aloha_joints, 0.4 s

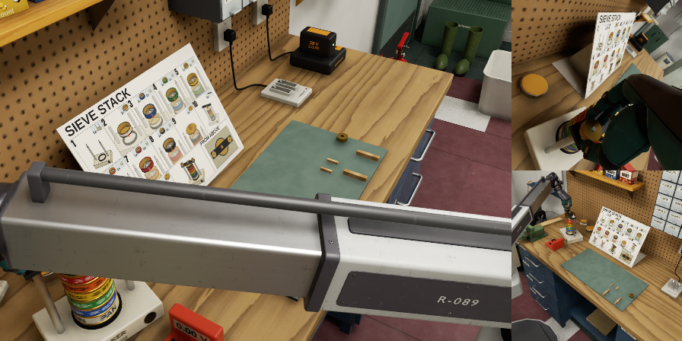R joints -37 99 295 -37 -107 98, 716 360 238, 0 0 -100, 34 -94 0, 27, tips 12 25 122, 24 67 123, 6 67 122, -9 29 73, -16 30 62. Torso joints 700. Base. Camera 166 541 794, 46 -62 -64, -80 -60 0
[-0.638, 1.726, 0.295, -0.641, -1.868, 1.707, 0.29, 0.012, 0.025, 0.122, 0.024, 0.067, 0.123, 0.006, 0.067, 0.122, -0.009, 0.029, 0.073, -0.016, 0.030, 0.062, 0.700, 0.000, 0.000, 0.000]

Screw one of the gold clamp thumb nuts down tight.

[-0.640, 1.729, 0.274, -0.653, -1.755, 1.531, 0.33, 0.013, 0.023, 0.122, 0.024, 0.070, 0.123, 0.006, 0.069, 0.122, -0.009, 0.030, 0.074, -0.016, 0.031, 0.065, 0.700, 0.000, 0.000, 0.000]
